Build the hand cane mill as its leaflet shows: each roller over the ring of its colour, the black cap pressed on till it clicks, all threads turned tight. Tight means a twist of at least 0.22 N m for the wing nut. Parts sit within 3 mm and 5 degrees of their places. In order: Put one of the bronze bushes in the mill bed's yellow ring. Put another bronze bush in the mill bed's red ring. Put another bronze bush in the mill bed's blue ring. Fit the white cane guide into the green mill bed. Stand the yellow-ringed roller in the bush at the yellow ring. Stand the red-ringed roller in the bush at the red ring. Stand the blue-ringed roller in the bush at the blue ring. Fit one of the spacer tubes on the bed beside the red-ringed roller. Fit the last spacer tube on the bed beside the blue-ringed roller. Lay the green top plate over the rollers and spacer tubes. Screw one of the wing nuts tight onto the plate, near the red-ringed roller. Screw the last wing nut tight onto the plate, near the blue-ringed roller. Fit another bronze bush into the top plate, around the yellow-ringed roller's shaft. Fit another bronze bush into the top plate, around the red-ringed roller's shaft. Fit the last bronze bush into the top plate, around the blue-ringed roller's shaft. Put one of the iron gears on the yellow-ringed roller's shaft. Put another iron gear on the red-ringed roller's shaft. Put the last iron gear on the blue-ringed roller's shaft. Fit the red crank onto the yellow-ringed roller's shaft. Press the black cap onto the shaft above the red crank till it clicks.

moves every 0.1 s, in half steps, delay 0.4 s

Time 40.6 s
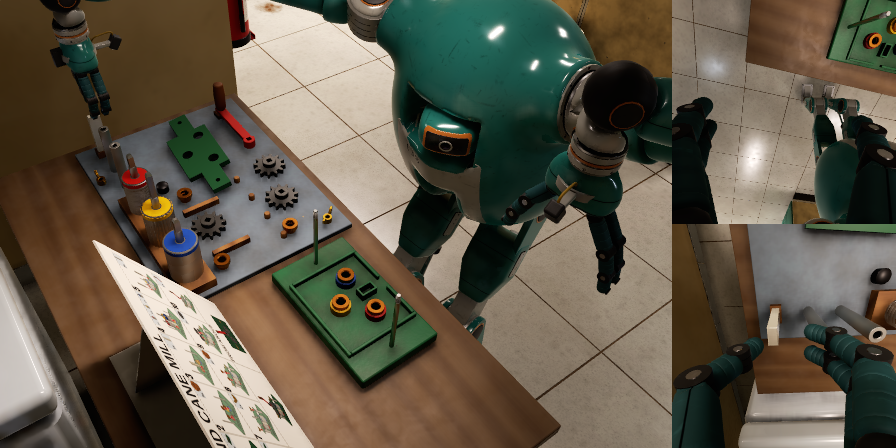C547 R379696514500600500559500419038t500472645i512527647m488527647e441641557 L575656389500600500429500570126t500575645i512426647m488426647e646620392

R500502500t500504500i500496500m500496500
R498512500502502498500i500495500m500495500
R498522500t500504500i500495500m500495500
R498532500t500504500i500496500m500495500
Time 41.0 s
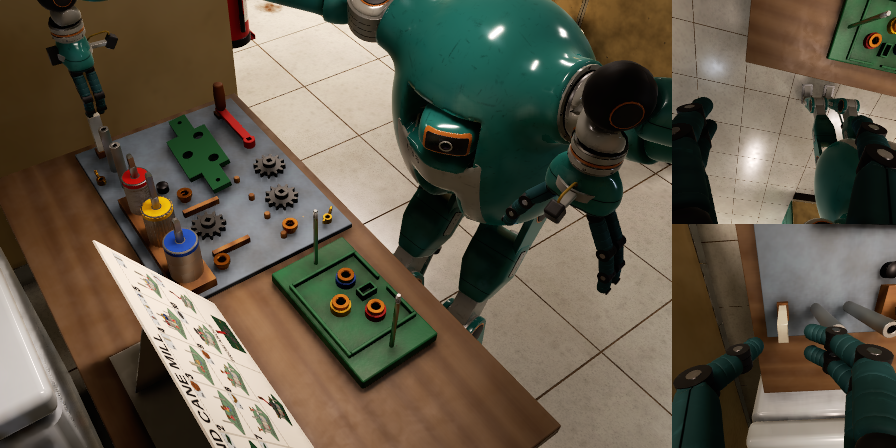C547 R377696516500600500558500419038t500472645i512527647m488527647e441641556 L575656389500600500429500570126t500575645i512426647m488426647e646620392

R500534500t500503499i500497499m500498499
R500530500t500502500i500498500m500498500e500502500
R500520500t500504499i500496499m500496499
R500510500t500501501i500500501m500499501
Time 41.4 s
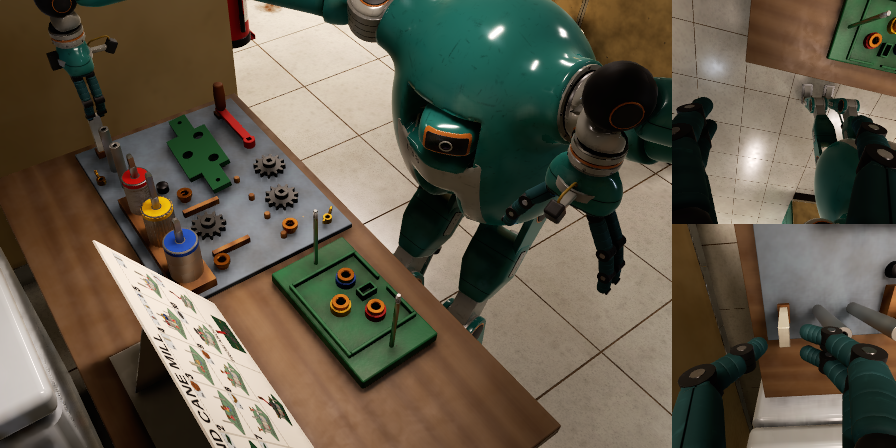C547 R377700516501600501557500418029t500476645i512522647m488523647e440642555 L575656389500600500429500570126t500575645i512426647m488426647e646620392

Rt500504499i500497499m500497499
Rt500499501i500501501m500501501
Ri500501500m500501500
Rt500502501i500497501m500497501
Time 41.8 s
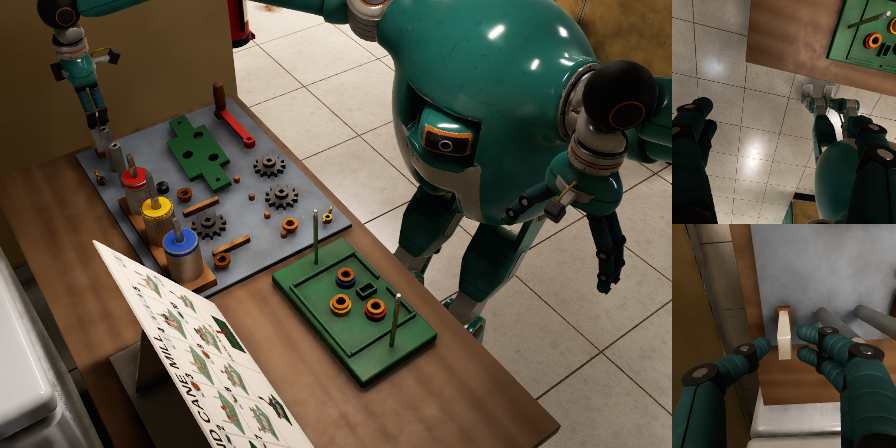C547 R377706516501600501558500418022t500480645i512519646m488519646e440644555 L575656389500600500429500570126t500575645i512426647m488426647e646619392

Rt500504500i500495500m500495500
Rt500505500
Rt500505500i500494500m500494500
Rt500505500i500495500m500495500
Rt500505500i500495500m500495500
Rt500501500i500499500m500499500
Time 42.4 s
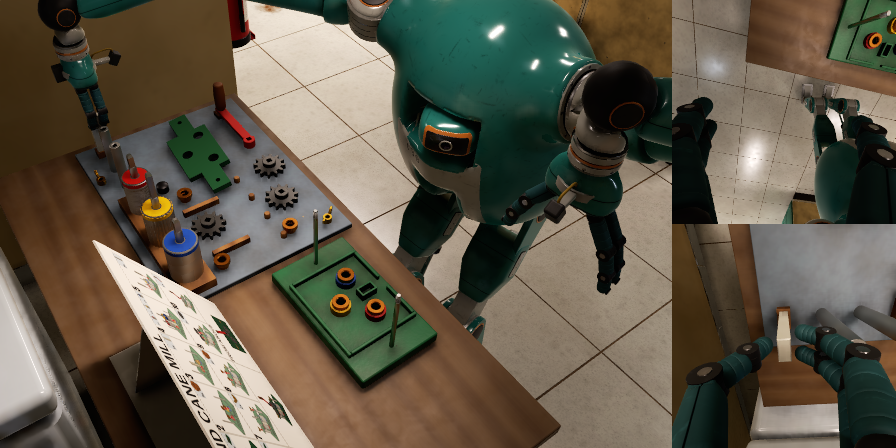C547 R377706516501600501558500418016t500483645i512516647m488516647e440644555 L575656389500600500429500570126t500575645i512426647m488426647e646619392

Rt500507497i500494498m500495498
Rt500513493i500490495m500490495
Rt500517491i500486493m500486493
R500496500i500487494m500487494
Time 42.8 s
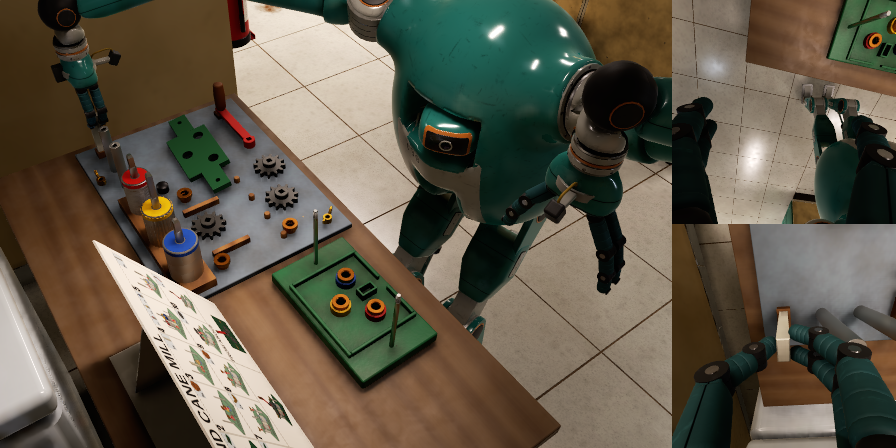C547 R377706516501600501558500418008t500487646i512512647m488512647e440644555 L575656389500600500429500570126t500575645i512426647m488426647e646619392

R500478500
R502456500t500516493
R514436497
R533428491
R570440479
R601456468
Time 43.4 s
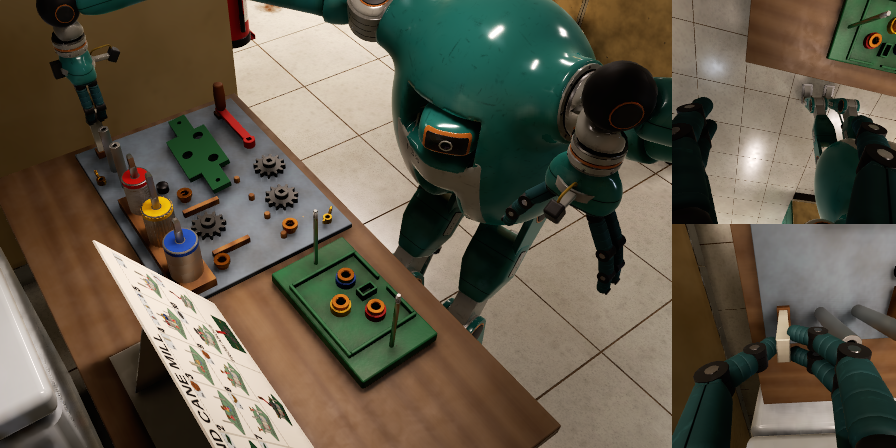C547 R377701516500600501558500418006t500487645i512511646m488511646e441642555 L575656389500600500429500570126t500575645i512426647m488426647e646619392

R617466462500498500500
R620472456
R620478450
R617480446500500498500
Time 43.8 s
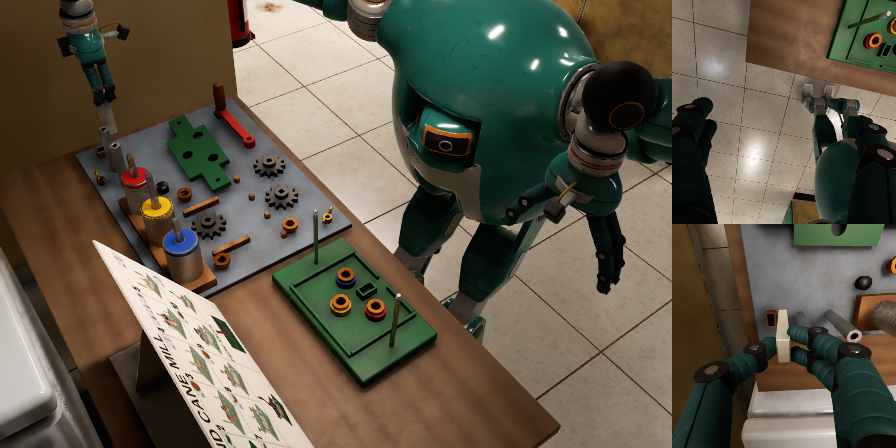C547 R388689512500600501557501418006t500487645i512511646m488511646e443637560 L575656389500600500429500570126t500575645i512426647m488426647e646619392

R615482444e499488490
R615486442
R617488438
R614490435500498498500
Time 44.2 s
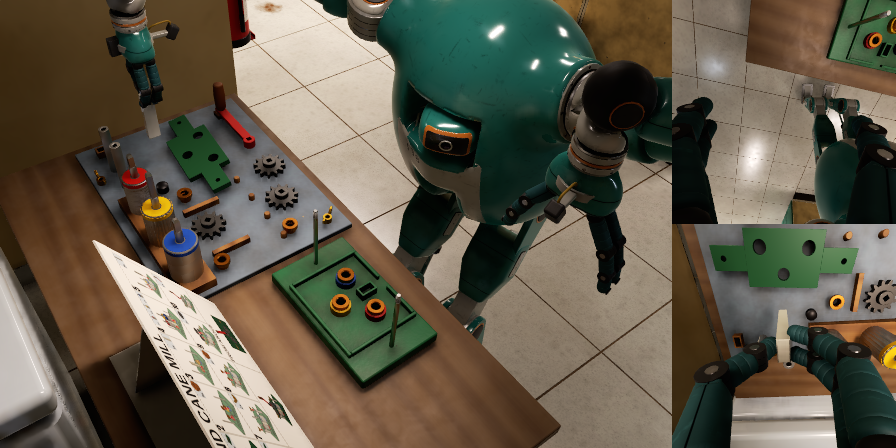C547 R417683501499600501558501419006t500487645i512511646m488511646e448632569 L575656389500600500429500570126t500575645i512426647m488426647e646619392

R612494433
R610496431e474506420
R607498427e478502404
R605502425e483504393
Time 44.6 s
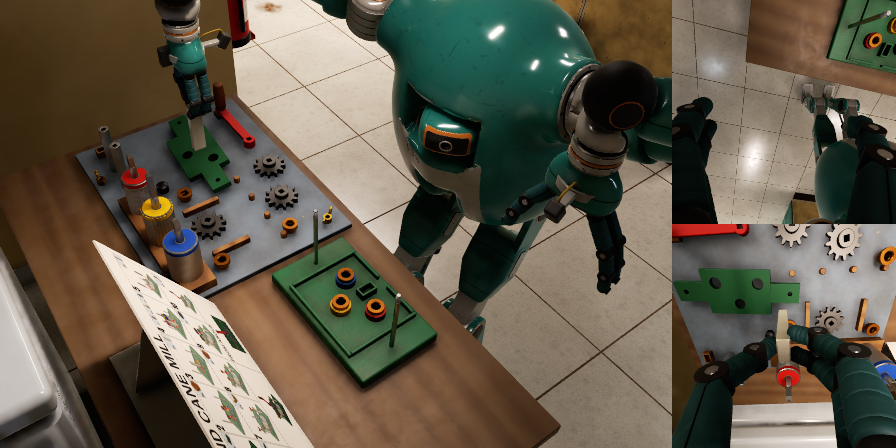C547 R443680488499600501559501419006t500487645i512511646m488511646e445631561 L575656389500600500429500570126t500575645i512426647m488426647e646620392

R605508425e492504382
R603508422e502502377
R599512420e514502374
R596516416498498498500
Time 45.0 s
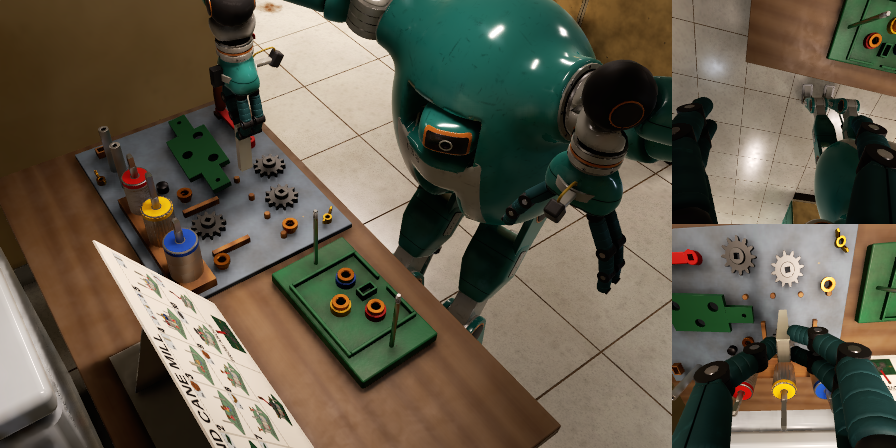C547 R466679472499600501559501419006t500487645i512511646m488511646e440632540 L575656389500600500429500570126t500575645i512426647m488426647e646619392

R596520414
R592526413
R586532411
R580536412
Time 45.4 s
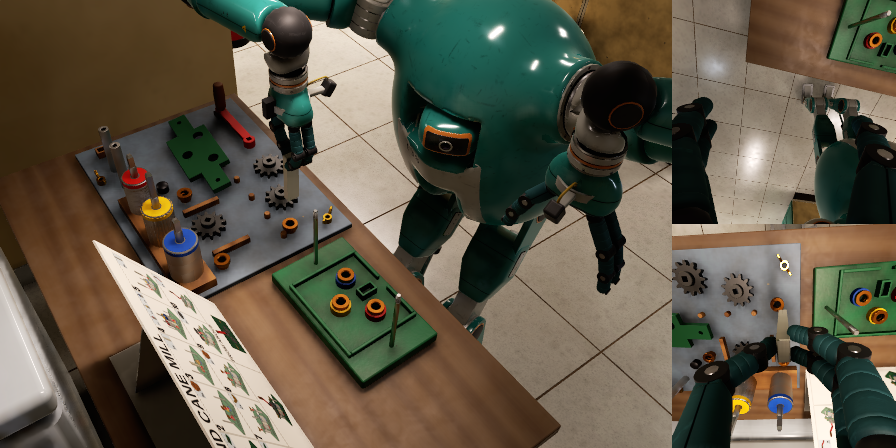C547 R486681457499600501559501419006t500487645i512511646m488511646e441633519 L575656389500600500429500570126t500575645i512426647m488426647e646620392

R567536421
R552534433e550514439
R533530449e538508458
R521524464
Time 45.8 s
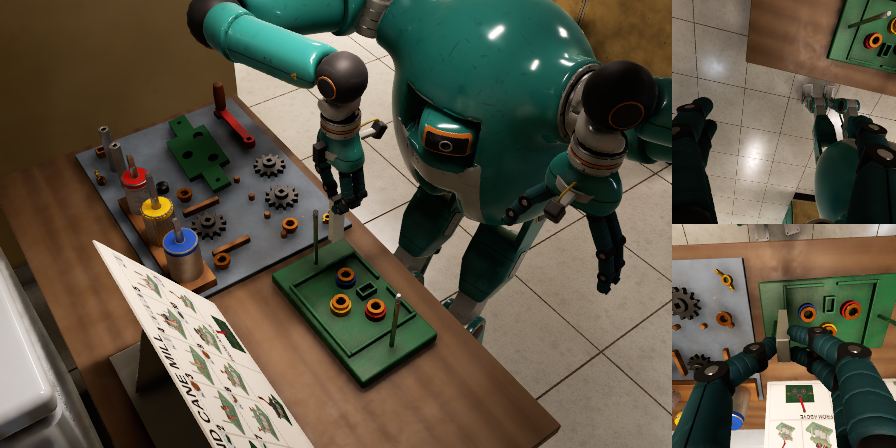C547 R505688437499600501560501420006t500487645i512511646m488511646e451635492 L575656389500600500429500570126t500575645i512426647m488426647e646619392

R510514483
hold
hold
R498500500
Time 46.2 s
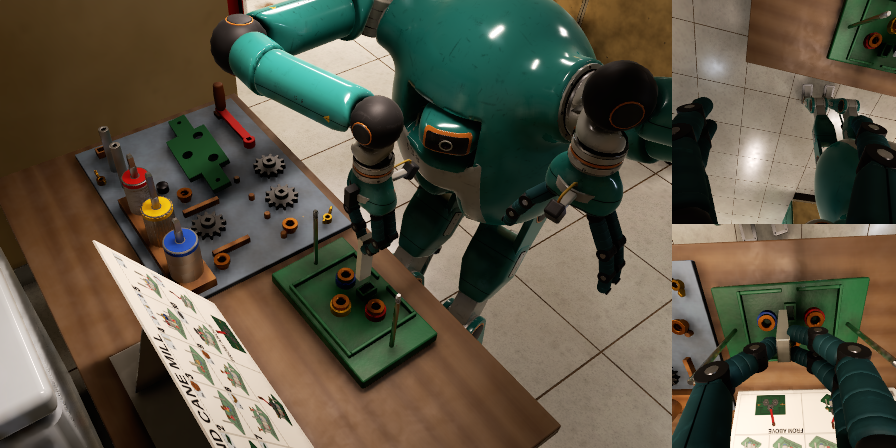C547 R516696423499600501560501420006t500487645i512511646m488511646e464639476 L575656389500600500429500570126t500575645i512426647m488426647e646619392

hold
R500504500500498498500
R500506500500498496500
R500508500
